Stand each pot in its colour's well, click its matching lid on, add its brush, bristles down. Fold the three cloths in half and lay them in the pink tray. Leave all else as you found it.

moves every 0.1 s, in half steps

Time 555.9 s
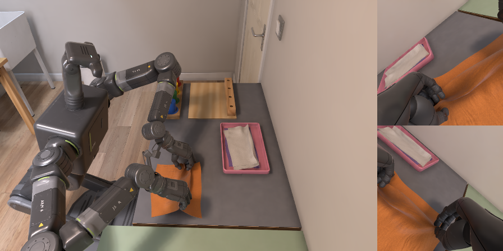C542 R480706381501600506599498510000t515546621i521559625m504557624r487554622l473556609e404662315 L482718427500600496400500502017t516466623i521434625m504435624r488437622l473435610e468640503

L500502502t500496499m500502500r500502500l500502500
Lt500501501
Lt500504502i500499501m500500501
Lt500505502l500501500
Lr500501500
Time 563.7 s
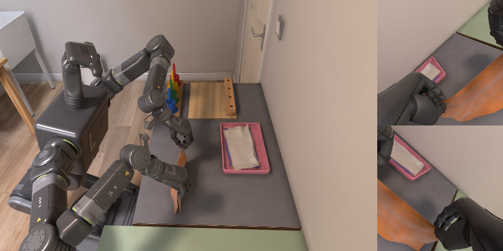C542 R480687381502600502600498508000t515546621i521559625m504557624r487554622l473556609e406656317 L482687430501600498402501517000t516456622i521442625m503443625r488447622l473446609e460625514

hold
hold
L500496502e496494497
R505492509 L507492509500500498500
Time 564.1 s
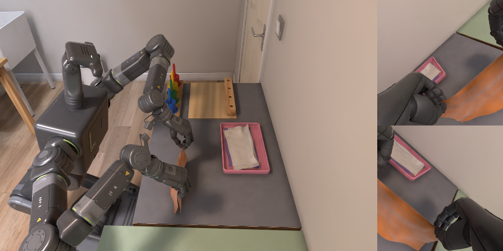C542 R480687381502600502600498508000t515546621i521559625m504557624r487554622l473556609e406656317 L482687430501600498402501517000t516456622i521442625m503443625r488447622l473446609e460625514

R516486516e521486511 L514486516
R527478526498500498500 L526480528500500498500
R535474535499500496500 L535476535501500496500
R545476543499500496500 L545476543501500496500
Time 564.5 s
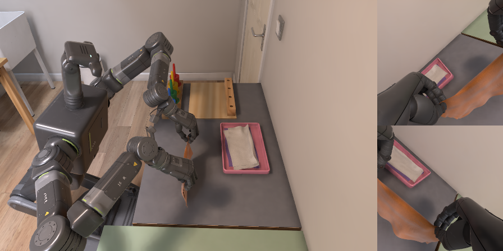C542 R485684386503600502600497508000t515546621i521559625m504557624r487554622l473556609e413652320 L488683434503600498402503517000t516456622i521442625m503443625r488447622l473446609e459624519

R554476546499500496500 L552476548501500496500
R558478548499500494500 L556480550501500496500
R556482548 L556484548501500496500
R556486548499500494500e552486546 L558486548501500494500
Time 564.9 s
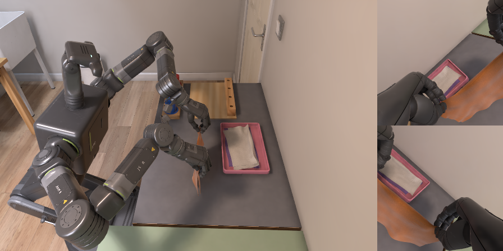C542 R499679397506600501600494508000t515546621i521559625m504557624r487554622l473556609e425649329 L502679445506600499402506517000t516456622i521442625m503443625r488447622l473446609e458627527

R558490548e548482547 L558488548
R558492548501500496500e548490549 L558492548499500496500e494514531
R560494549501500494500e549498553 L560496551499500496500e494514529
R560496549e547500555 L560496549499500494500
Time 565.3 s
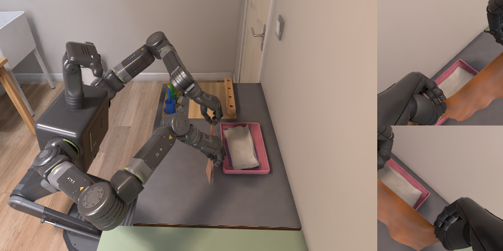C542 R512678407509600501599491508000t515546621i521559625m504557624r487554622l473556609e436647340 L515678456509600498402509518000t516456622i521442625m503443625r488447622l473446609e456630534

R560496547501500494500e543496556 L560496547r500501500
R558496547 L560498549501500496500
R558496547501500494500 L558496547499500496500
R560496547501500494500 L558494547499500494500
